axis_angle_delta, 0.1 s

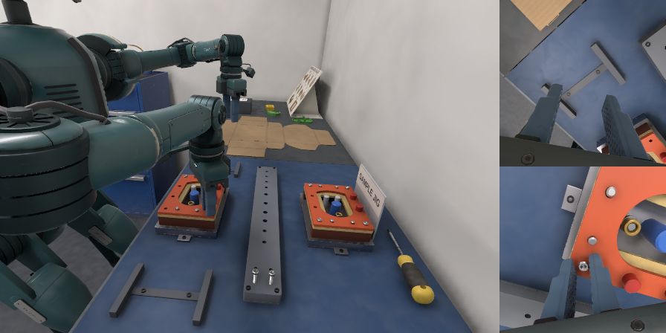R 410 -79 870, 0 -1 -100, -52 85 -1, 15. L 407 284 977, 0 0 -100, 60 -80 0, 42. Base. Camera 519 -551 1202, -5 90 -43, 100 7 4

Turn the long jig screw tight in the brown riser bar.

right position: 0.0 0.0 0.0; rotation: 0.01 0.01 1.00 28.0
left position: 0.0 0.0 0.0
base: 0.0 0.0 0.0
